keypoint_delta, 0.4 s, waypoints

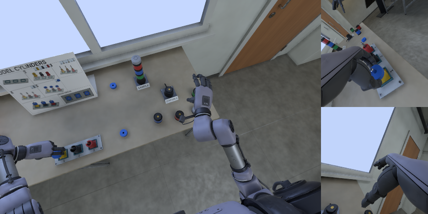R 150 560 313, -13 68 72, 24 -68 69, 96, tips 15 -12 123, 26 105 124, 5 106 125, -16 106 122, -40 102 103. L -560 769 31, -1 100 0, -96 -1 -28, 41, tips 14 -18 124, 23 -75 125, 5 -74 125, -12 -43 56, -28 -40 51. Base. Camera 1685, 0 93 37, 100 0 0

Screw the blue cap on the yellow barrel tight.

R500500499 L500500499530500449471500549t501506500i501494500m500494500r500502506l500501504 B500501500
